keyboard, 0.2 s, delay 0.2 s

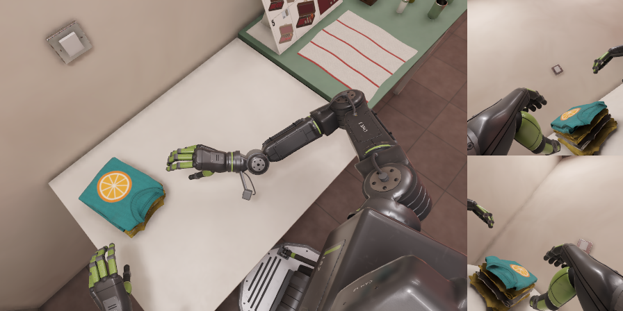R -185 794 314, -84 53 -6, -54 -84 4, 75, tips 15 2 124, 21 92 126, 4 92 125, -13 93 122, -27 90 109. L -335 795 71, -29 53 80, 25 84 -48, 75, tips 15 -2 125, 21 -92 126, 4 -92 125, -13 -92 121, -27 -92 108. Base. Camera 942, -4 91 42, 100 4 0

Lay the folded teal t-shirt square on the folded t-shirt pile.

R> a1 r16 L> r17
